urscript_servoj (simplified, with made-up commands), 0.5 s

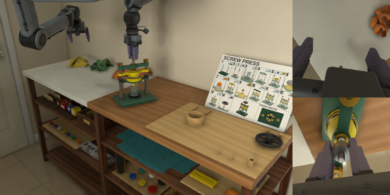R joints 73 13 -100 74 -72 -12 3, 487 -52 261, 0 0 -100, -53 -85 0, 29. L joints 12 10 -2 94 3 -73 19, 608 324 320, 54 16 -83, 31 -95 3, 94. Torso joints 781. Base. Camera -896 -480 648, 89 23 -40, 24 -97 -2
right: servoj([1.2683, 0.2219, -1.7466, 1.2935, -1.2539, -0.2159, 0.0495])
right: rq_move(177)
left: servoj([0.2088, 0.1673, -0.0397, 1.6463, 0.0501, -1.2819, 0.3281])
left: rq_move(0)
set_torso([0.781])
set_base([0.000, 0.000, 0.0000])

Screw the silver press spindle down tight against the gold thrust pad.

right: servoj([1.2433, 0.2212, -1.7075, 1.2805, -1.2767, -0.2427, 1.0909])
right: rq_move(255)
set_base([0.000, 0.000, -0.0001])
